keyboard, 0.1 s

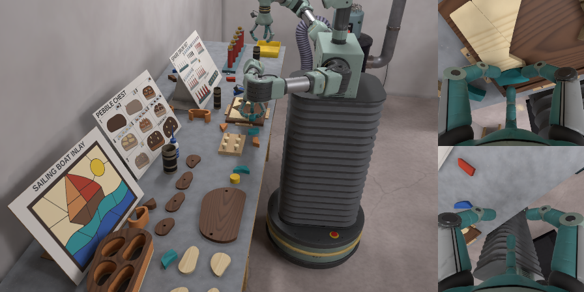R 236 757 2168, 0 100 0, 99 0 15, 55, tips 0 -35 137, 31 18 137, -31 18 137. L 154 954 1689, 1 100 1, 8 -1 100, 39, tips 0 27 133, 23 -13 133, -24 -14 133. Base. Camera 981, 0 55 83, 100 0 0

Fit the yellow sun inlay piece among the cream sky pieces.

L> r3
